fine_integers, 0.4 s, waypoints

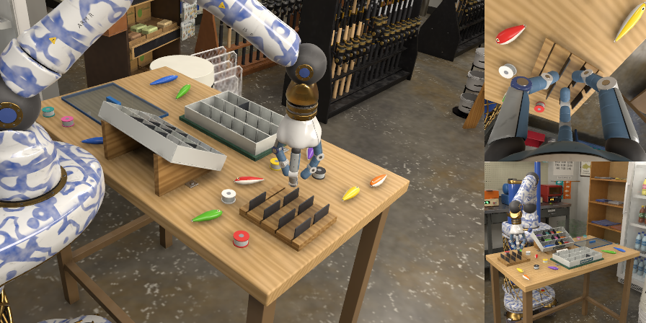R 488 -331 91, 9 1 -100, 2 -100 -1, 25, tips 0 -20 146, 18 10 147, -18 10 146. Base. Camera -226 -801 647, 64 56 -53, 68 -73 6
48753,-33052,9073,-31293,-266,-1357,2516,0,-2019,14644,1796,1039,14690,-1815,1017,14623,0,0,0

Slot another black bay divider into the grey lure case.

48756,-33032,5952,-31298,-264,-1349,1259,0,-1306,14647,1257,715,14680,-1262,735,14630,-6,-1,0
